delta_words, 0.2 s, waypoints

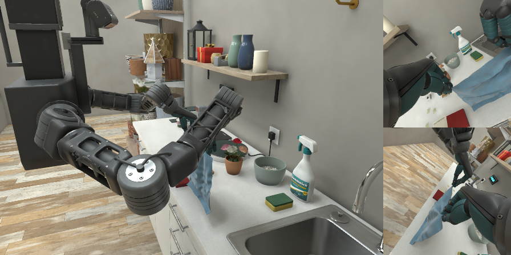R 56 376 844, 0 100 0, -34 0 94, 0, tips 14 40 125, 22 50 126, 4 50 126, -12 47 121. L -8 390 1014, 9 100 3, -93 9 -36, 0, tips 15 -43 125, 22 -52 126, 3 -43 123, -13 -47 122. Base. Camera 1571, 0 33 94, 100 0 0

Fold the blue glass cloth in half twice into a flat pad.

R down 2 open 1t505533483i497482492m501490495r500500500 L left 1 down 1 near 1t504465483i497521490m501506496r500500500 B500500500
